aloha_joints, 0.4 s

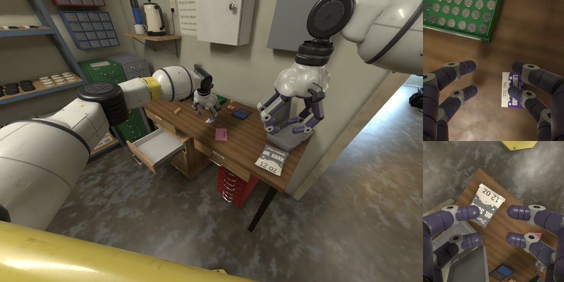R joints 114 33 -93 99 111 -97 -32, 648 -187 1064, 0 0 -100, -15 99 0, 48, tips 29 -36 211, 29 37 211, -29 37 211, -29 -37 211. L joints 94 14 -100 50 -99 65 -68, 1079 208 844, 45 2 -89, -27 -95 -16, 71, tips 29 48 234, 29 -48 234, -29 -48 234, -29 45 233. Torso joints 534. Camera 153 15 1405, 73 13 -67, 17 -99 0
[1.639, 0.240, -1.750, 0.867, -1.727, 1.128, -1.183, 0.35, 0.029, 0.048, 0.234, 0.029, -0.048, 0.234, -0.029, -0.048, 0.234, -0.029, 0.045, 0.233, 1.988, 0.572, -1.621, 1.719, 1.944, -1.693, -0.563, 0.24, 0.029, -0.036, 0.211, 0.029, 0.037, 0.211, -0.029, 0.037, 0.211, -0.029, -0.037, 0.211, 0.534]

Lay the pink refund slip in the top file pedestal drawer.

[1.639, 0.141, -1.758, 0.863, -1.750, 1.151, -1.086, 0.35, 0.029, 0.048, 0.234, 0.029, -0.048, 0.234, -0.029, -0.048, 0.234, -0.029, 0.056, 0.237, 1.988, 0.572, -1.620, 1.719, 1.943, -1.692, -0.563, 0.24, 0.029, -0.037, 0.211, 0.029, 0.038, 0.211, -0.029, 0.038, 0.211, -0.029, -0.038, 0.211, 0.533]
